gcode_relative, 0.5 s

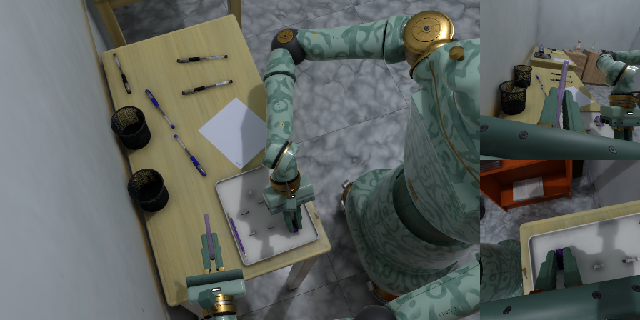R 486 18 30, -4 58 -82, 99 10 2, 11. L 689 42 200, -9 -99 -6, -99 9 -5, 10. Base. Camera 654 273 1160, -7 -37 -92, -97 25 -3

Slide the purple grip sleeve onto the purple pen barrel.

T1 G91 G1 X18.4 Y-4.2 Z53.8 A-4.8 B-5.2 C0.2 S0.0
T2 G91 G1 X0.0 Y0.0 Z0.0 A0.0 B0.0 C0.0 S0.0
